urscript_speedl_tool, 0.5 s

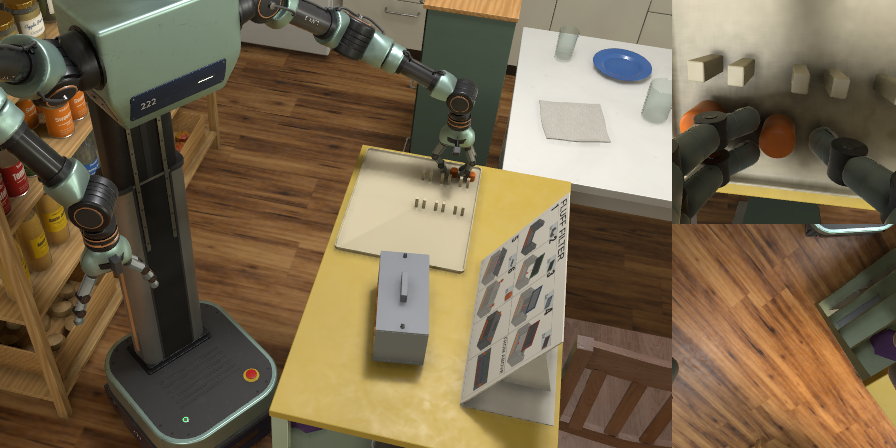R -364 1146 974, 0 100 0, 75 0 67, 126, tips 0 -75 146, 12 74 147, -12 74 147. L 364 1402 1668, 4 100 -1, -98 4 18, 29, tips 0 24 145, 12 -23 147, -12 -22 147. Base. Camera 2288, 2 70 72, 100 -4 0

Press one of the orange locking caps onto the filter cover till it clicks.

speedl(in_tool([0.000, 0.000, 0.000, 0.00, 0.00, 0.00]), a=5) # right
rq_move(0) # right
set_thumb([0.000, 0.000, 0.000]) # right
set_index([0.000, 0.000, 0.000]) # right
set_middle([0.000, 0.000, 0.000]) # right
speedl(in_tool([0.000, 0.000, 0.000, 0.00, 0.00, 0.00]), a=5) # left
rq_move(223) # left
set_thumb([0.000, -0.014, 0.000]) # left
set_index([0.000, 0.018, 0.000]) # left
set_middle([0.000, 0.015, 0.000]) # left
set_base([0.000, 0.000, 0.000])
